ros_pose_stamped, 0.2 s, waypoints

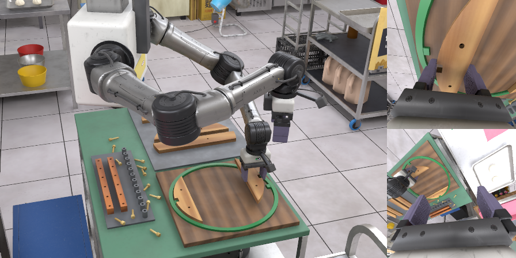R 533 -321 1281, 0 0 -100, 0 -100 0, 94. L 490 -38 920, 0 0 -100, -94 -33 0, 56. Base. Camera 413 -1538 1982, -8 86 -51, 99 10 1
right_pose: {position: {x: 0.5327, y: -0.3205, z: 1.2814}, orientation: {x: 1.000, y: 0.000, z: 0.000, w: 0.001}}
right_gripper: {position: 0.0940}
left_pose: {position: {x: 0.4896, y: -0.0383, z: 0.9201}, orientation: {x: 0.815, y: -0.580, z: -0.002, w: 0.001}}
left_gripper: {position: 0.0560}
base: {forward: 0.0000, left: 0.0000, turn_left: 0.000}

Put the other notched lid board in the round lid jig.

right_pose: {position: {x: 0.5326, y: -0.3202, z: 1.2812}, orientation: {x: 1.000, y: 0.000, z: 0.000, w: 0.000}}
left_pose: {position: {x: 0.4990, y: -0.0451, z: 0.9101}, orientation: {x: 0.830, y: -0.558, z: 0.002, w: -0.001}}
left_gripper: {position: 0.0467}
base: {forward: 0.0000, left: -0.0002, turn_left: 0.000}
